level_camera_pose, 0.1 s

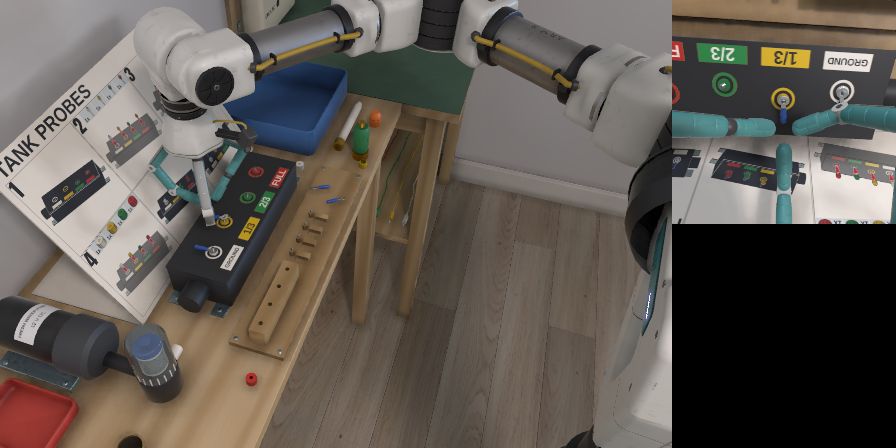R -190 667 636, 0 100 0, -71 0 -71, 18, tips 0 -16 167, 14 8 167, -13 8 167. Base. Camera 741, 1 73 68, 100 -1 0
R452667409500600500429500429018t500500500i500500500m500500500 B500500500

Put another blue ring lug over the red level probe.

R453665409500600500429500429018
